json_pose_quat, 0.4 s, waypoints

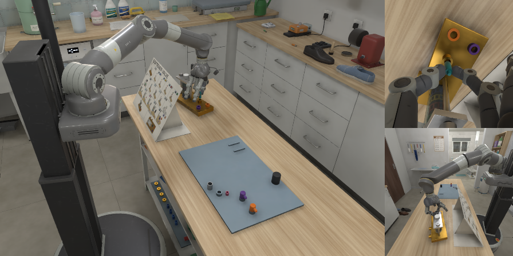R 575 490 99, -5 -6 -100, -68 -73 8, 8, tips 0 -17 175, 30 107 171, 0 14 177, -30 98 175. Base. Camera 268 -1061 936, 14 81 -57, 99 -17 0
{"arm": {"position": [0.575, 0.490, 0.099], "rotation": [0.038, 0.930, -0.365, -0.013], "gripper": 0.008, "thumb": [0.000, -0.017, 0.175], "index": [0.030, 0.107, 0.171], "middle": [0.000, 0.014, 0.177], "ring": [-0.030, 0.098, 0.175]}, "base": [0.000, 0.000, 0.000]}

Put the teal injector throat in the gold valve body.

{"arm": {"position": [0.575, 0.490, 0.091], "rotation": [0.036, 0.930, -0.365, -0.014], "gripper": 0.000, "thumb": [0.000, -0.001, 0.168], "middle": [0.000, -0.010, 0.166], "ring": [-0.030, 0.098, 0.176]}, "base": [0.000, 0.000, -0.001]}
